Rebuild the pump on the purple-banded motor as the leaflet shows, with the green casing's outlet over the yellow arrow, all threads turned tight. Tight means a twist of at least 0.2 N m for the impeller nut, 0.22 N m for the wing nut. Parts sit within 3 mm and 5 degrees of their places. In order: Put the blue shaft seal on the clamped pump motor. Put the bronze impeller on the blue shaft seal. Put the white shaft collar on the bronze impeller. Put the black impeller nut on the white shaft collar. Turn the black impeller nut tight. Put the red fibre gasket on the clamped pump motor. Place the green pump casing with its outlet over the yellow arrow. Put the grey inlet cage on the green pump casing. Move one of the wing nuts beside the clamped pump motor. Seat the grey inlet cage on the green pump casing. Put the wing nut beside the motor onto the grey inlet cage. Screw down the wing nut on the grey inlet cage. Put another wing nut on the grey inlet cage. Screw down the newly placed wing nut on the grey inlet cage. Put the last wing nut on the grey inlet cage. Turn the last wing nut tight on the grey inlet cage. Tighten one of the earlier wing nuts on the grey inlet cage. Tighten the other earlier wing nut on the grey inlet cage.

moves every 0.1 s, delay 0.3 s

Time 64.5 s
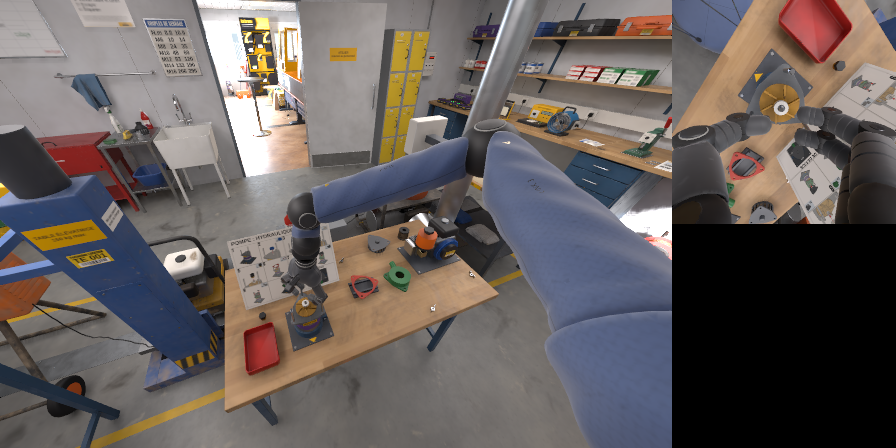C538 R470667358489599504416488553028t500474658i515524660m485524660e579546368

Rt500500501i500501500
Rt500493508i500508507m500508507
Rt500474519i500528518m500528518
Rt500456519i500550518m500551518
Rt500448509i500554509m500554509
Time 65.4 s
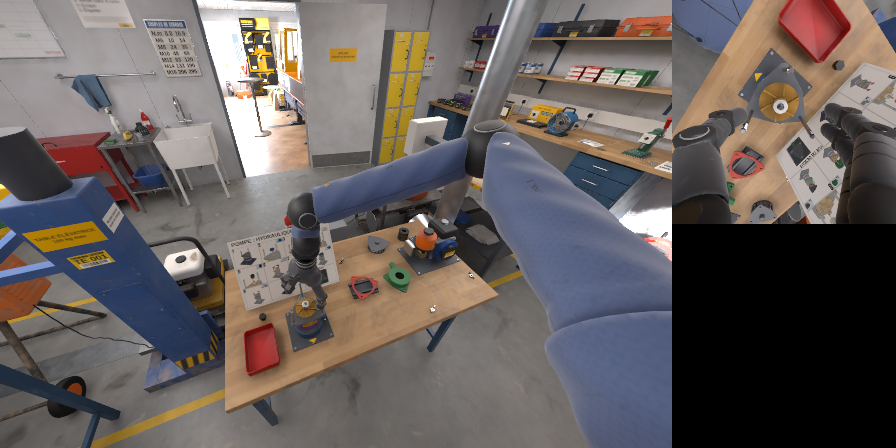C538 R470668358489599504416488553122t500429680i515573681m485573681e579546368

R498498499t500504500i500496500m500495500
R497492499t500512500i500488500m500488500
R493485500501498500500t500511500i500488500m500489500
R483481502502495500500t500510499i500489499m500489499
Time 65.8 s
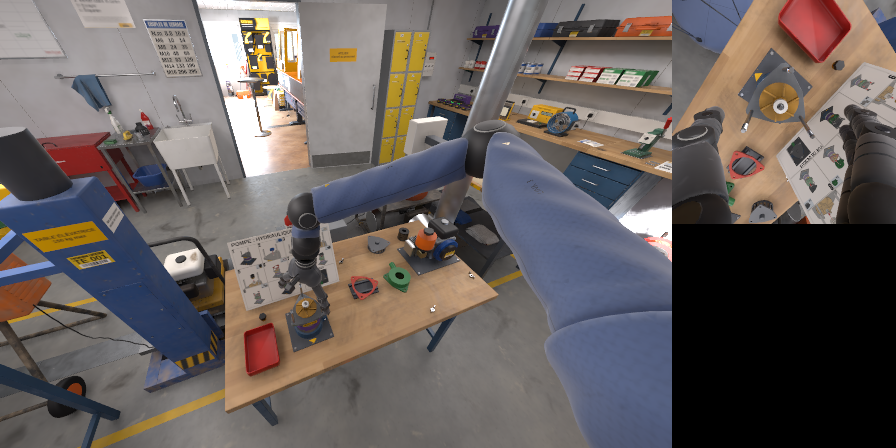C538 R470668358489599504416488553152t500408677i515590678m485591678e579546368

R473480504504493500500t500507499i500489499m500489499
R464481507508491501500t500506500i500489500m500489500e471484502
R459484508511490503500t500506500i500488500m500488500e472487502
R456487508514489506500t500507500i500487500m500487500e474493501
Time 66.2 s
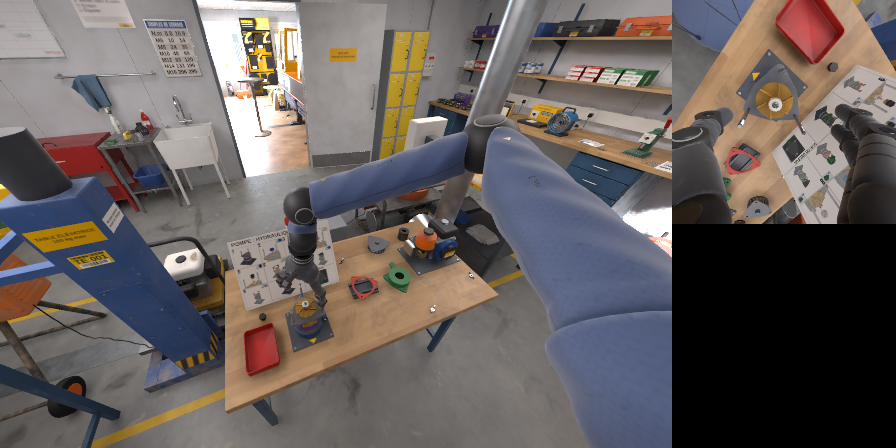C538 R468664358488599505415488551136t500420677i515577678m485578679e576543368

R456489508516488508500t500508500i500488500m500488500e479498501
R457491507517488508500t500508500i500488500m500488500e480502501
R457494508515489507500t500509500i500488500m500488500e479505501
R458505508508490502500t500509500i500488500m500488500e473509501
